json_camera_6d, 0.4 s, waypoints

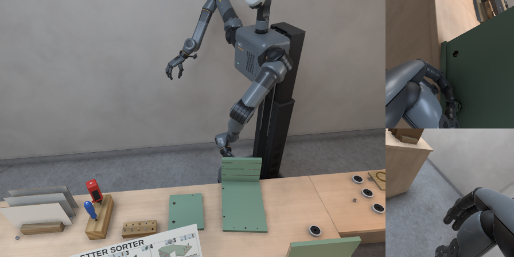R -114 -335 1677, -6 81 59, -93 16 -32, 37, tips 17 20 124, 26 73 125, 6 73 125, -15 73 121. L 201 241 1356, -32 68 -66, -86 -51 -11, 2, tips 17 -32 108, 25 -55 109, 6 -45 63, -14 -43 57. Base. Camera 1084, -6 -78 -63
{"right": {"position": [-0.114, -0.335, 1.677], "rotation": [0.357, 0.567, -0.742, -0.932, 0.163, -0.323], "gripper": 0.037, "thumb": [0.017, 0.020, 0.124], "index": [0.026, 0.073, 0.125], "middle": [0.006, 0.073, 0.125], "ring": [-0.015, 0.073, 0.121]}, "left": {"position": [0.201, 0.241, 1.356], "rotation": [0.410, -0.528, -0.744, -0.856, -0.505, -0.113], "gripper": 0.002, "thumb": [0.017, -0.032, 0.108], "index": [0.025, -0.055, 0.109], "middle": [0.006, -0.045, 0.063], "ring": [-0.014, -0.043, 0.057]}, "base": [0.000, 0.000, 0.000]}

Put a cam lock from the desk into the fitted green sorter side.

{"right": {"position": [-0.114, -0.335, 1.677], "rotation": [0.357, 0.567, -0.742, -0.932, 0.163, -0.323], "gripper": 0.037, "thumb": [0.017, 0.020, 0.124], "index": [0.026, 0.073, 0.125], "middle": [0.006, 0.073, 0.125], "ring": [-0.015, 0.072, 0.121]}, "left": {"position": [0.201, 0.244, 1.352], "rotation": [0.410, -0.528, -0.744, -0.855, -0.506, -0.113], "gripper": 0.000, "thumb": [0.019, -0.041, 0.104], "index": [0.024, -0.048, 0.105], "middle": [0.006, -0.045, 0.063], "ring": [-0.013, -0.043, 0.057]}, "base": [0.000, 0.000, 0.000]}
